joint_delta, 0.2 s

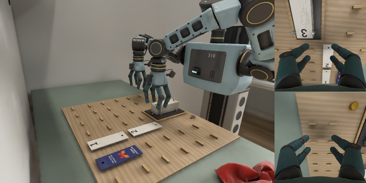R joints 136 74 -127 134 -76 87 145, 345 -256 101, 0 0 -100, -2 100 0, 56, tips 19 -36 131, 19 36 131, -19 36 131, -19 -35 131. L joints 136 7 -130 99 -42 60 152, 421 12 101, -1 0 -100, 0 100 0, 56, tips 19 36 131, 19 -36 131, -19 -36 131, -19 36 131. Torso joints 581. Base. Camera 837 515 357, -51 -80 -31, -85 53 3

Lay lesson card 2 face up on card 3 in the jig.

R500500500500500500500501t500500500i500500500m500500500r500500500 L431508456416472497434501t500500500i500500500m500500500r500500500 B500500500
